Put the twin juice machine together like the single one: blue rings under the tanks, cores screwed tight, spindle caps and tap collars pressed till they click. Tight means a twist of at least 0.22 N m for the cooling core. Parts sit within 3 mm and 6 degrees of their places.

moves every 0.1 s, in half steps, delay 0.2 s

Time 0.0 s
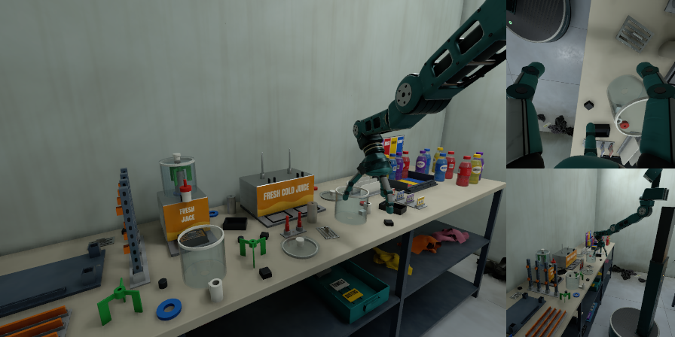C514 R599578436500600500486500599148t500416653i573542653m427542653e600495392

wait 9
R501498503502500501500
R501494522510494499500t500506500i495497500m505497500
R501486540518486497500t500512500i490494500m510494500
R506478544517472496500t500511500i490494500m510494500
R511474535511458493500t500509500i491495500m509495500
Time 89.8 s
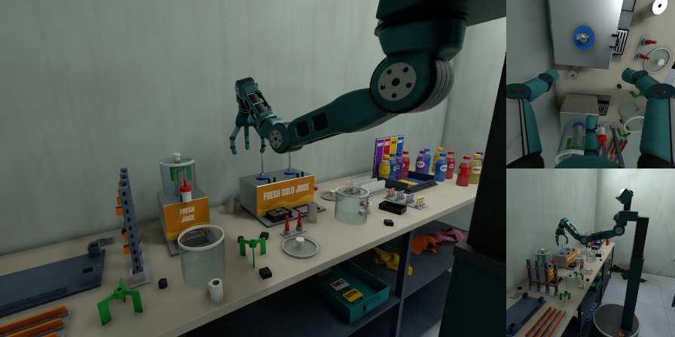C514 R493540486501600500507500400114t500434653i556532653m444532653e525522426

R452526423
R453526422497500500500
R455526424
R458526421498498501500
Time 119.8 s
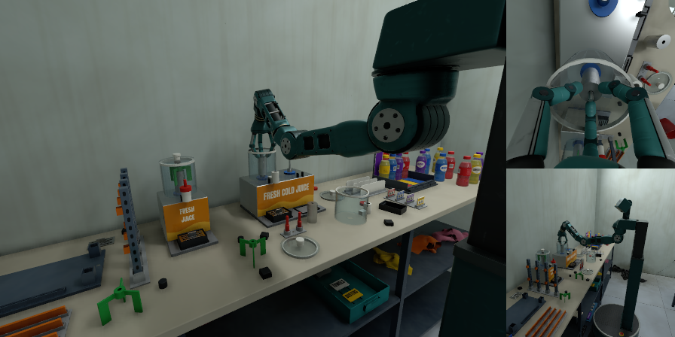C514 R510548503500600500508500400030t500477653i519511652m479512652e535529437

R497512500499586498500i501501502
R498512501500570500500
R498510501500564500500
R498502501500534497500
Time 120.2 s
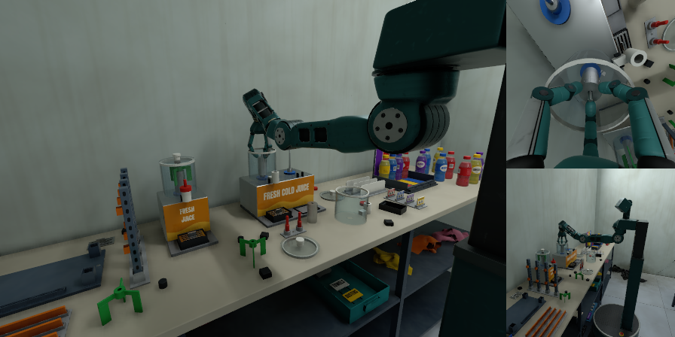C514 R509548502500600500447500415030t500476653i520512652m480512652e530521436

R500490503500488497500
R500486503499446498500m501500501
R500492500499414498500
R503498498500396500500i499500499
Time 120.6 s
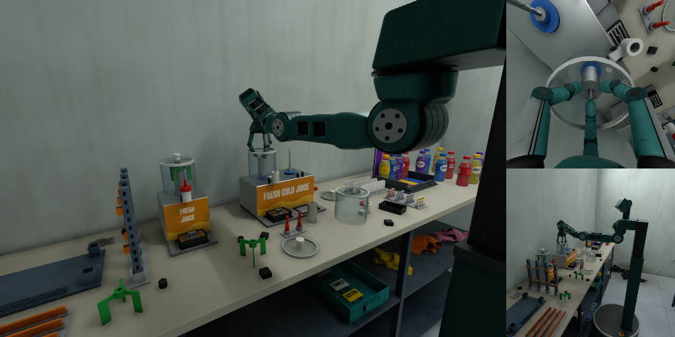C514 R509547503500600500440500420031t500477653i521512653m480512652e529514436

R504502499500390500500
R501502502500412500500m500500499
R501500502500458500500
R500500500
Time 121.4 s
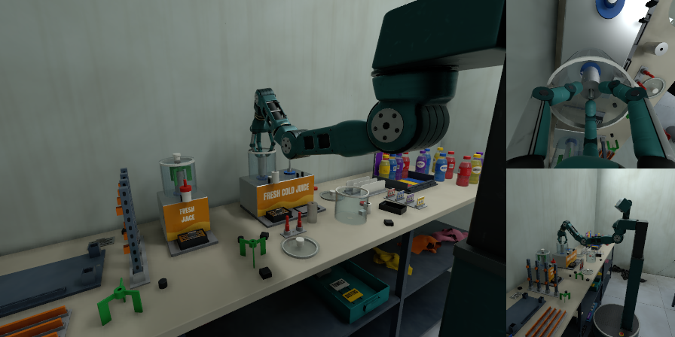C514 R509547502501600500521500402029t500477653i520512652m480511652e536529438

R502502499
hold
hold
hold
R501510502500518500500
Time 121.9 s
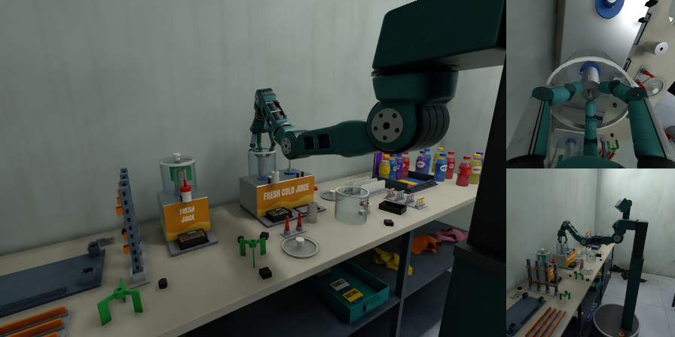C514 R509547502501600500521500402029t500477653i520512652m480511652e536529437

R500520503500542500500
R497516500500574500500
R498516501500598500500m499501502
R498514504499590498500
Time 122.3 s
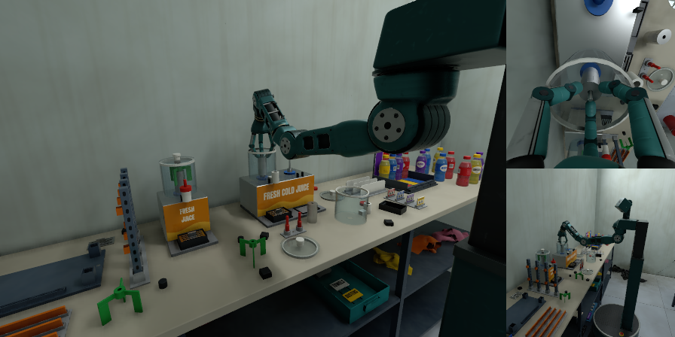C514 R509548502500600500499500400029t500477653i520512652m481511651e535529437

R500514503499574498500
R500514503499566498500m497501502
R501510504499546498500
R501498504500504497500m497502503
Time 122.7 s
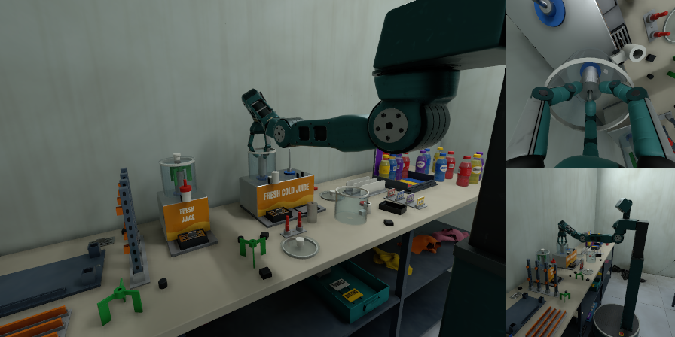C514 R509548502499600501440500420029t500476653i521512652m481511651e530519436

R500490503500460497500
R498492501499424498500m499501501
R502496499497404500500m501499499
R503500498500392500500
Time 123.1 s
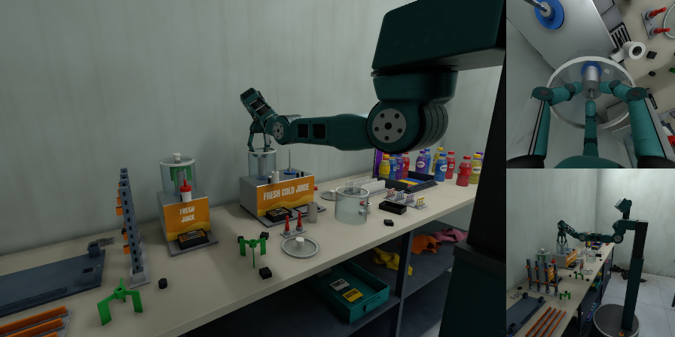C514 R509547503500600500447500415031t500477653i520512652m478513654e529517436

R503504500501402502500
R502516503500458500500
R501520502500524500500
R499516498500574500500
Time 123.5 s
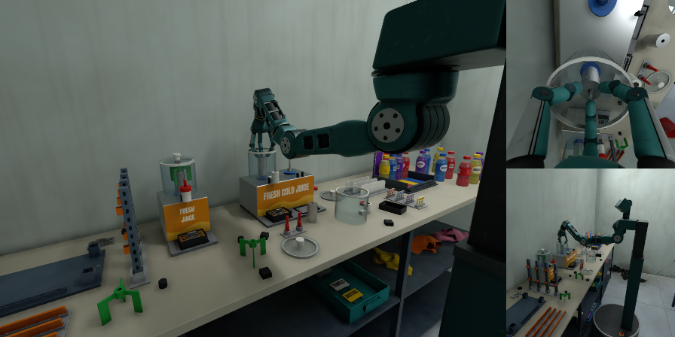C514 R509548503500600500515500401030t500477652i520512652m480512653e535528437

R498516501499600498500
R500514503499592498500
R500514503499574498500
R500514503499566498500m498501501
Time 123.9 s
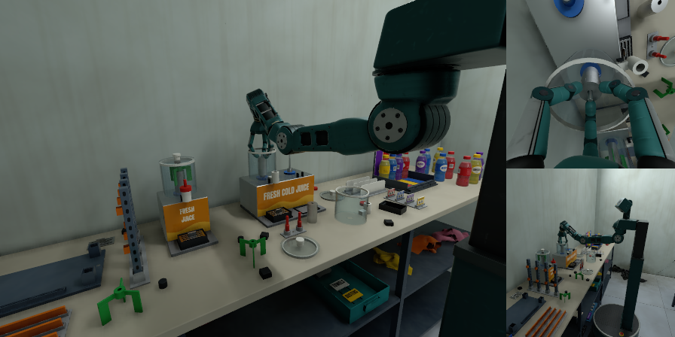C514 R509548502499600500462500408030t500476653i521512653m481511652e532525436

R500508503500544497500
R500496503499502496500m498501502
R500488503499458498500i499499500
R500490500500424500500
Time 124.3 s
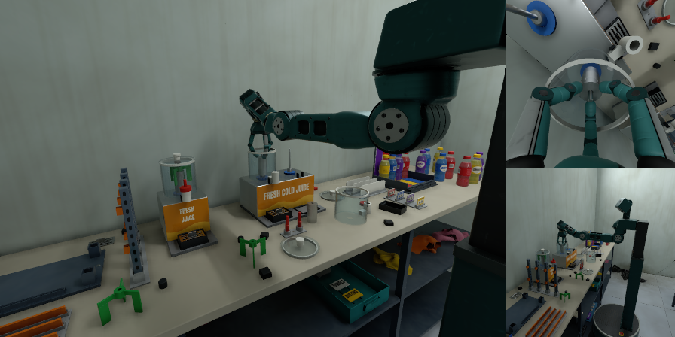C514 R509548502500600500431500427030t500477653i521512653m480511652e529513436

R503496498500402500500m501500499
R503500498500390500500
R501506502502408499500
R501516502502466499500
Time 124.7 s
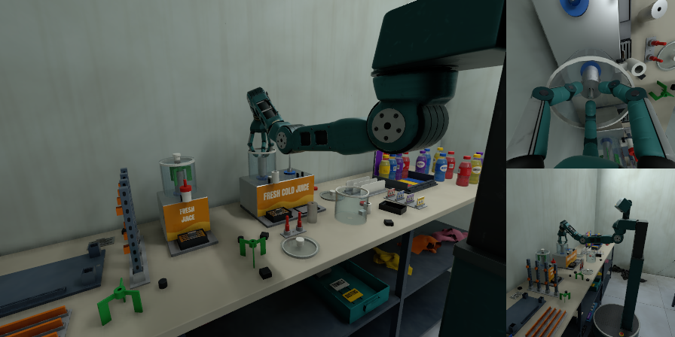C514 R509547502500600500486500401030t500477652i520511653m479512653e532524436

R500520500500530500500
R499516498498578501500
R500514500497600500500i501500500m500500501
R498514501499590498500
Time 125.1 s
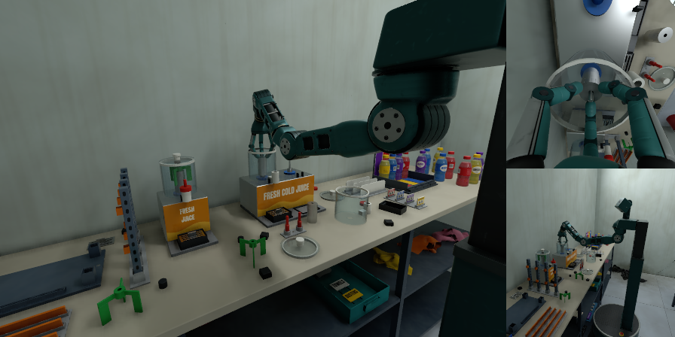C514 R509548502500600501496501400029t500477652i520511652m480512651e534529437

R498512501499574498500
R498512501499566498500m499500502
R498506501500540497500
R498494501500496497500
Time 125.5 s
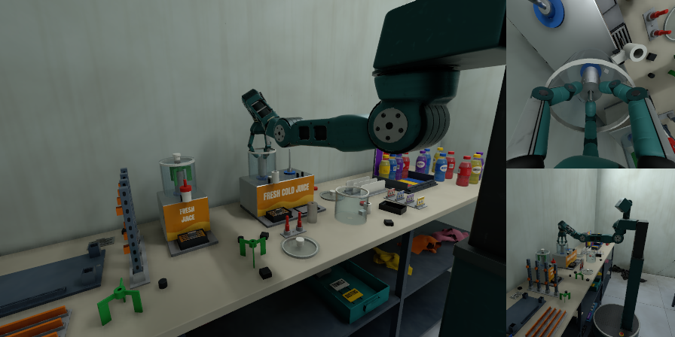C514 R509549502499600500439500421030t500476652i521512652m481511652e530519436

R500488503499454498500
R501492502499420498500
R503498498499400498500m500500499
R503502498500390500500
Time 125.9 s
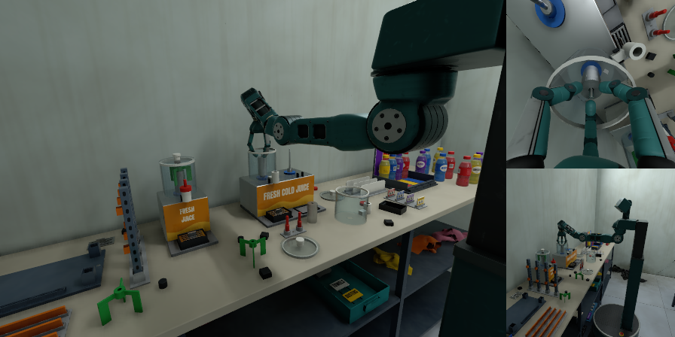C514 R509547503500600500450500413030t500477653i521512652m480512653e529517436

R501506502500410500500
R501516502500472500500
R500520500500536500500
R499514498500582500500
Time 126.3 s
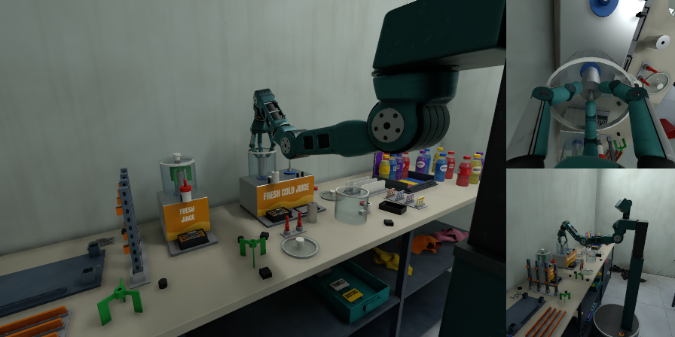C514 R509548503501600500515500401030t500477653i521512652m480512652e535529437

R500514500499600498500
R500514503499588498500
R500512500499572498500m500500501
R500510500499566498500i498499500
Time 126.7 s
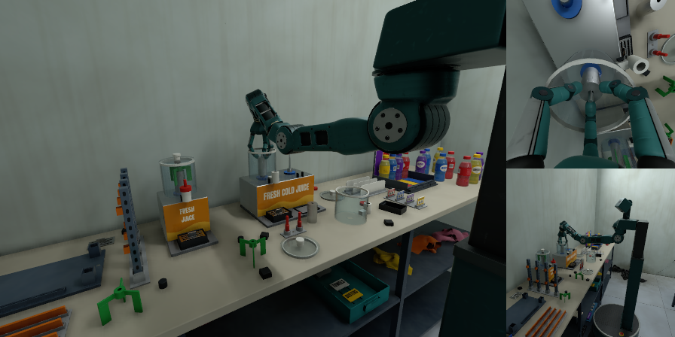C514 R509549503500600500459500409031t500476652i521512652m480512652e531524436

R500502500
R498490501499492498500
R498486501500448500500
R500492500500416500500
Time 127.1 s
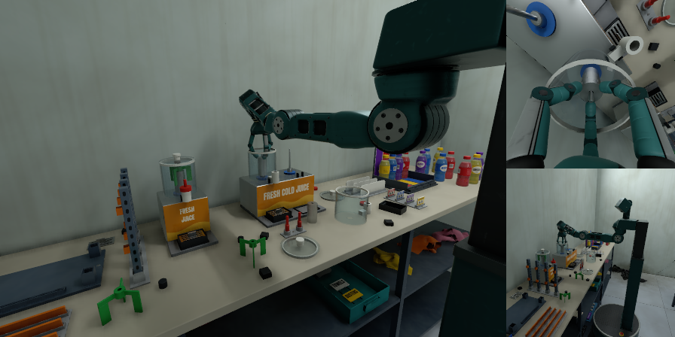C514 R509549502500600500432500427032t500476653i521512653m479512653e529513436

R503498498500400500500
R503500500500390500500i501500500
R501502502502408499500
R501502502502452499500
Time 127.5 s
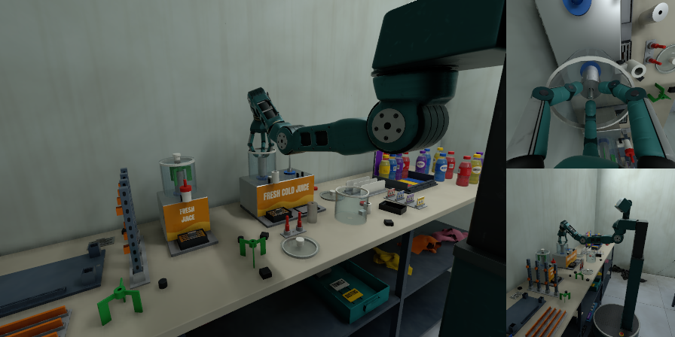C514 R509547502500600500490500401030t500477653i520511653m480512653e532525437

hold
hold
hold
hold
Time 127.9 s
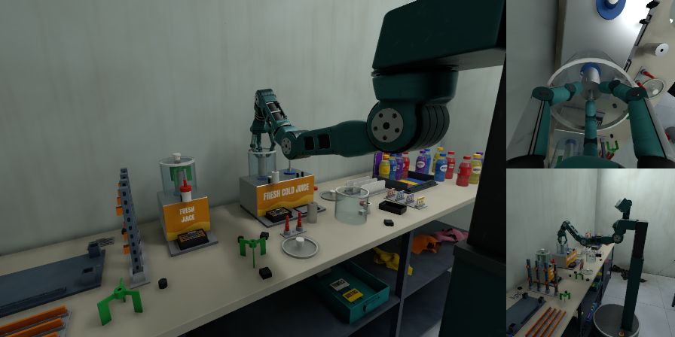C514 R509548503501600500522500402030t500477653i520512653m480512653e536529437

R499510498498520501500
R499520498498542501500
R498516497500574500500
R500514497499598498500
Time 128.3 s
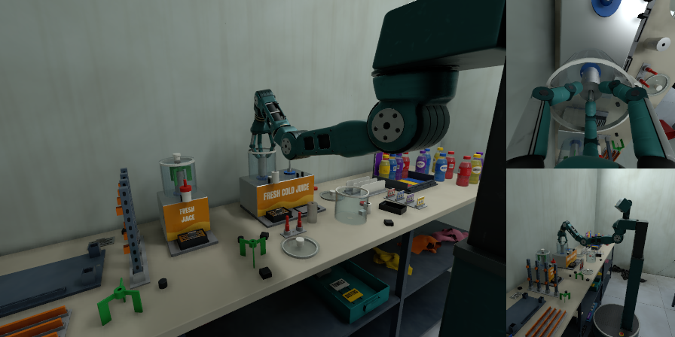C514 R509549503500600500511500401030t500477652i520512653m480512653e536529437

R500514500499594498500
R500512500499576498500
R499512498499568498500i499499500
R499504498499542498500
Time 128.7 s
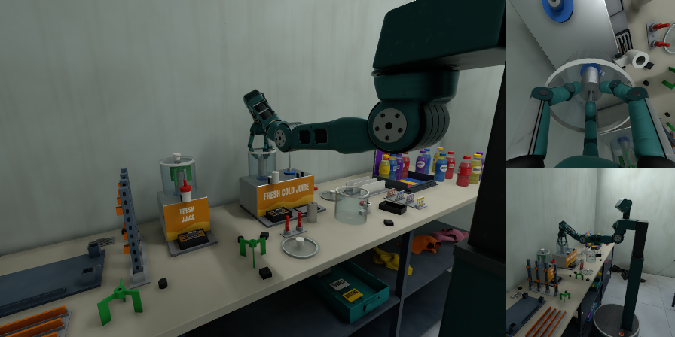C514 R509549502499600501450500414031t500476652i521512652m479512653e531523436

R500492500499498498500
R498488501497452500500
R500492500498414501500
R502498499500394500500
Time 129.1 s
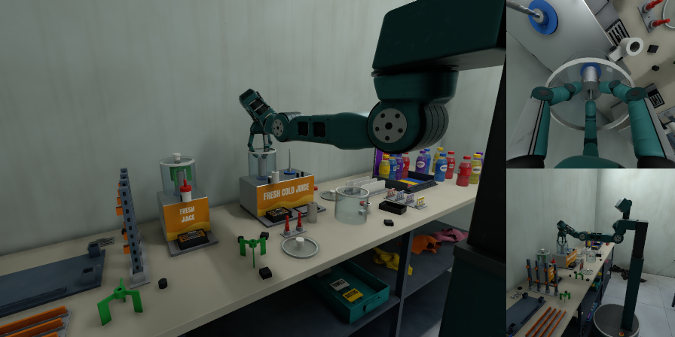C514 R509548502500600500437500422030t500477653i520512653m479512653e529515436

R503502500500388500500
R501508502500418500500
R501516502501478502500
R500518500500540500500
